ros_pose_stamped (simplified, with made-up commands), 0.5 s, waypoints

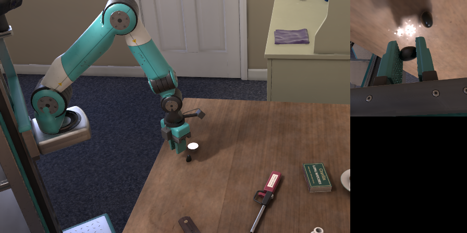R 571 -246 809, 0 0 -100, 26 -97 0, 22. Camera 187 -1298 1659, 29 79 -54, 91 -41 -11
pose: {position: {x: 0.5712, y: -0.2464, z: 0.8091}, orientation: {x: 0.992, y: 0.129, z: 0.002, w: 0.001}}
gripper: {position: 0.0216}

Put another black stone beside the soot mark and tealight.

pose: {position: {x: 0.6641, y: -0.1779, z: 0.8123}, orientation: {x: 0.992, y: 0.129, z: 0.001, w: 0.001}}
gripper: {position: 0.0005}
